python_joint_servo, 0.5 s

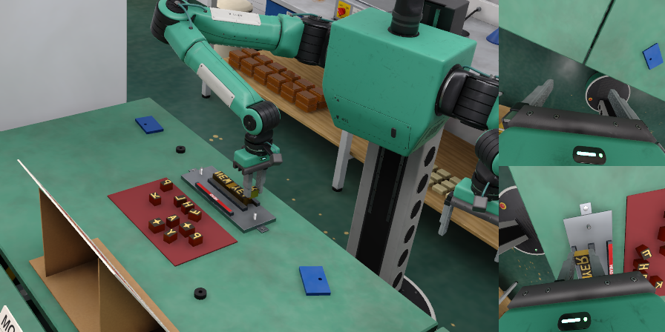R joints 102 39 -116 126 -93 69 10, 435 -141 67, 0 0 -100, 97 -24 0, 27. L joints 113 78 -100 116 -80 98 -141, 467 424 233, 0 0 -100, 0 -100 0, 110. Torso joints 588. Base. Camera 1671 721 1055, -70 -50 -52, -62 78 9
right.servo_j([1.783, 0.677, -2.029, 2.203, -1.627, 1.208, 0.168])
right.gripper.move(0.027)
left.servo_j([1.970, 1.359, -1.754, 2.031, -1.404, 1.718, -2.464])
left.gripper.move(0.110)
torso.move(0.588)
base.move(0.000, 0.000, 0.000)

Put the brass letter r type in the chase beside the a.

right.servo_j([1.780, 0.678, -2.033, 2.201, -1.630, 1.204, 0.165])
right.gripper.move(0.000)
left.servo_j([1.971, 1.358, -1.753, 2.030, -1.402, 1.720, -2.464])
torso.move(0.587)
